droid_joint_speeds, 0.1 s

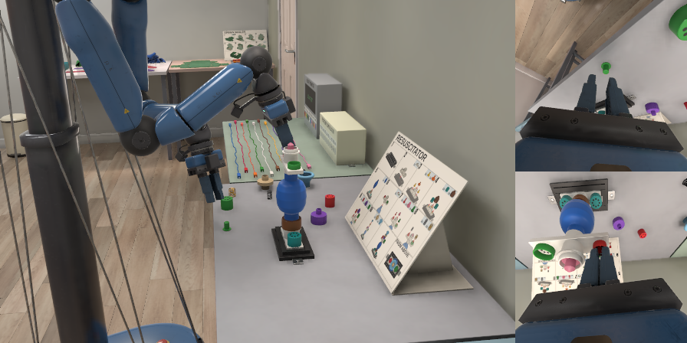R joints -16 12 114 0 -105 0, 529 -87 254, 33 9 -94, -27 96 0, 6. L joints -45 -14 111 0 -77 1, 325 -29 92, 24 -24 -94, 70 71 0, 20. Torso joints 795. Base. Camera 532 -1345 623, -6 94 -33, 100 6 -3

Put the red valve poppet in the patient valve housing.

[-0.01, 0.00, 0.00, 0.00, 0.00, 0.01, 0.87, 0.00, 0.00, 0.00, 0.00, 0.00, 0.00, 0.78, 0.000, 0.000, 0.000, 0.00]
